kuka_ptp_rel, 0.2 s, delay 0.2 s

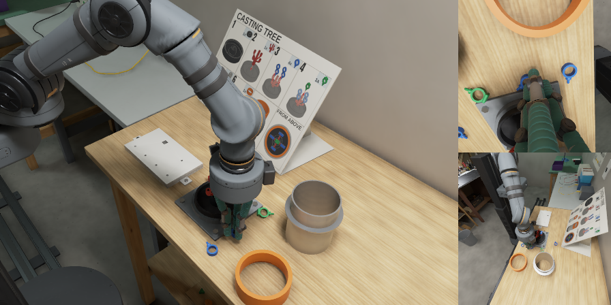R joints 55 3 49 95 -11 43 -7, 372 -466 884, 0 1 -100, -88 -47 0, 13. Torso joints 805. Base. Camera 4 -857 1575, 50 56 -66, 75 -66 1

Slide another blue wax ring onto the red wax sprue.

PTP_REL {A1 -0.01, A2 0.12, A3 0.95, A4 -0.01, A5 0.34, A6 -1.11, A7 0.17}
